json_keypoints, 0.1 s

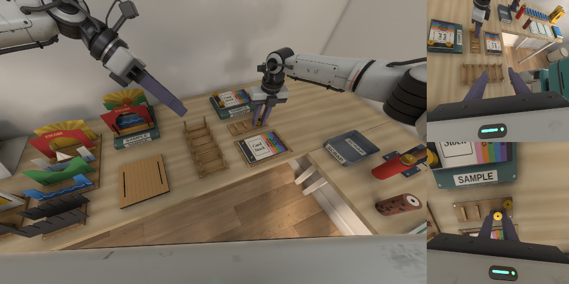R 591 -214 21, 0 1 -100, 7 -100 -1, 24. L 469 76 222, -15 -65 -74, -86 -29 42, 60. Base. Head -2 54. Camera 143 -3 503, 59 -2 -81, -4 -100 0
{"right": {"points": [590.5, -214.7, 141.0, 589.2, -192.1, 21.2, 592.2, -235.5, 20.9]}, "left": {"points": [486.4, 154.3, 311.3, 434.3, 64.2, 239.3, 503.3, 87.2, 205.4]}, "base": [0.0, 0.0, 0.000], "head": [-0.042, 0.939]}

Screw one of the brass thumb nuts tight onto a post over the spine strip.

{"right": {"points": [590.6, -214.7, 144.0, 589.3, -197.3, 24.1, 592.1, -230.5, 23.9]}, "base": [-0.1, 0.0, 0.000]}
